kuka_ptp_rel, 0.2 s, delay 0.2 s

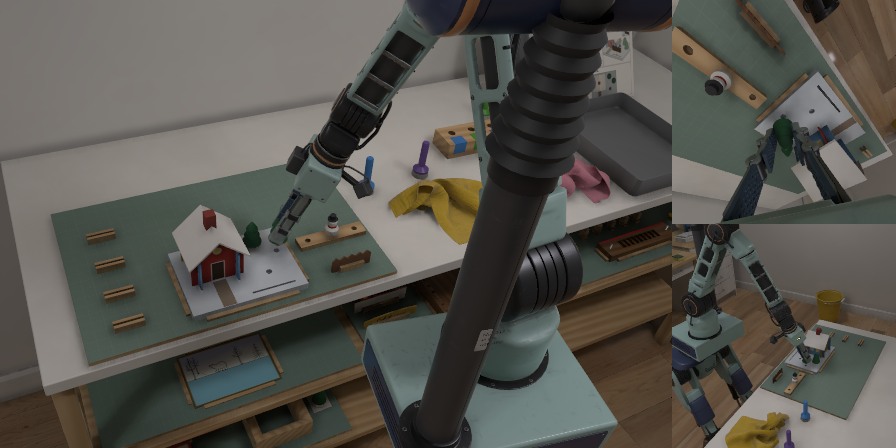R joints -10 24 8 128 50 20 -99, 421 214 82, 13 37 -92, -94 34 0, 27. Torso joints 343. Base. Camera -451 427 884, 71 -26 -66, -27 -96 8

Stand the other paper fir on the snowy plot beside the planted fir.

PTP_REL {A1 0.09, A2 0.08, A3 0.09, A4 0.02, A5 0.10, A6 -0.09, A7 -0.13}
GRIP(24.5)
